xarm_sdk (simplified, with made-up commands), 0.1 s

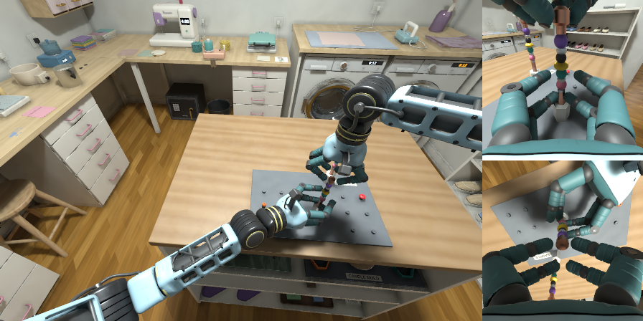R 487 -186 151, 0 0 -100, 27 96 0, 20, tips 19 -19 108, 19 18 109, -19 12 108, -19 -12 108. L 466 -180 82, 50 -86 -11, -87 -50 0, 32, tips 19 24 131, 19 -24 131, -19 -13 129, -19 9 128. Base. Camera 134 6 561, 69 6 -72, 9 -100 0
right.set_servo_cartesian([486.8, -186.2, 150.9, -179.9, 0.1, 164.4])
right.set_gripper_position(155)
right.move_thumb(18.6, -18.8, 108.2)
right.move_index(18.6, 17.7, 108.8)
right.move_middle(-18.6, 12.1, 108.2)
right.move_ring(-18.6, -11.6, 108.3)
left.set_servo_cartesian([465.6, -180.1, 82.3, -179.0, -83.9, -61.0])
left.set_gripper_position(242)
left.move_thumb(18.6, 23.7, 131.5)
left.move_index(18.6, -24.3, 131.4)
left.move_middle(-18.6, -12.9, 129.4)
left.move_ring(-18.6, 9.2, 127.7)
base.move(0.0, 0.0, 0.0)

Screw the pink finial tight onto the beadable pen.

right.set_servo_cartesian([486.7, -178.9, 151.2, -180.0, 0.0, 187.7])
right.set_gripper_position(176)
right.move_thumb(18.6, -19.7, 109.2)
right.move_index(18.6, 18.6, 108.8)
right.move_middle(-18.6, 18.5, 109.1)
right.move_ring(-18.6, -17.6, 108.3)
left.set_servo_cartesian([465.4, -180.4, 82.3, -179.4, -83.9, -60.7])
left.set_gripper_position(241)
left.move_thumb(18.6, 23.7, 131.0)
left.move_index(18.6, -23.9, 131.3)
left.move_middle(-18.6, 2.2, 122.5)
left.move_ring(-18.6, -4.0, 121.0)
